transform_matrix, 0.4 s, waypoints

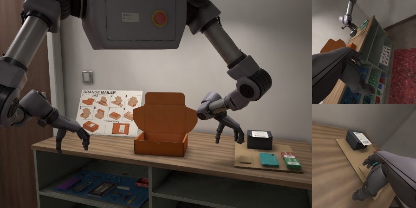R 222 -530 94, 11 0 -99, -14 -99 -2, 86, tips 15 -3 124, 25 97 126, 5 98 125, -15 97 122, -38 96 106. L 209 177 152, 17 -8 -98, -1 100 -8, 80, tips 14 0 124, 25 -94 126, 5 -94 125, -15 -94 122, -37 -91 108. Base. Camera -904 304 498, 91 -38 -17, -39 -92 -1
right matrix: 0.983 -0.143 0.113 0.222 -0.145 -0.989 0.002 -0.530 0.111 -0.019 -0.994 0.094; gripper: 0.086; thumb: 0.015 -0.003 0.124; index: 0.025 0.097 0.126; middle: 0.005 0.098 0.125; ring: -0.015 0.097 0.122; little: -0.038 0.096 0.106
left matrix: -0.986 -0.012 0.169 0.209 -0.025 0.997 -0.076 0.177 -0.168 -0.079 -0.983 0.152; gripper: 0.080; thumb: 0.014 0.000 0.124; index: 0.025 -0.094 0.126; middle: 0.005 -0.094 0.125; ring: -0.015 -0.094 0.122; little: -0.037 -0.091 0.108
base: 0.000 0.000 0.000

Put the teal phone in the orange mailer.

right matrix: 0.827 -0.561 0.036 0.127 -0.561 -0.827 -0.022 -0.632 0.043 -0.002 -0.999 0.083; gripper: 0.087; thumb: 0.015 -0.004 0.125; little: -0.038 0.096 0.107
left matrix: -0.985 -0.012 0.170 0.209 -0.025 0.997 -0.074 0.176 -0.168 -0.078 -0.983 0.152; thumb: 0.015 0.000 0.124; little: -0.038 -0.093 0.107
